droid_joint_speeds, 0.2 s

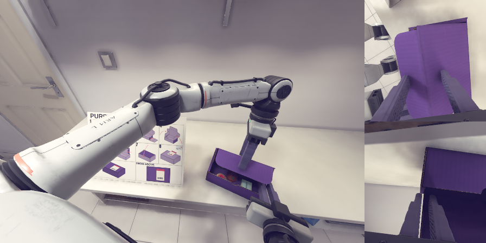R joints 53 42 -101 130 -22 -91 100, 472 -142 94, 92 -1 -38, 1 100 1, 15. L joints 92 -5 -88 51 99 -99 -33, 490 -43 166, -19 0 -98, 98 -1 -19, 62. Torso joints 374. Base. Head 26 38. Camera 147 38 555, 71 35 -62, 44 -90 0

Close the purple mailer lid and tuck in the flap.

[-0.05, 0.52, -0.21, 0.48, -0.28, -0.01, 0.08, 0.89, 0.00, -0.01, 0.00, -0.01, 0.00, 0.00, 0.00, 0.52, 0.001, 0.000, 0.000, 0.00, 0.00, 0.00]
